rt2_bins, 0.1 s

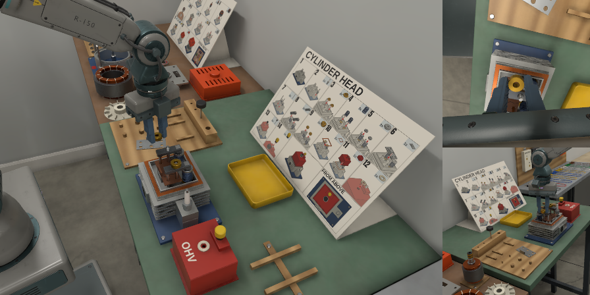R 441 -35 951, 1 -1 -100, 99 12 0, 22. Base. Camera 188 -606 1454, 46 59 -66, 81 -58 5

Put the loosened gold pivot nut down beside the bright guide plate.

0 125 137 119 128 128 115 235 128 128 128
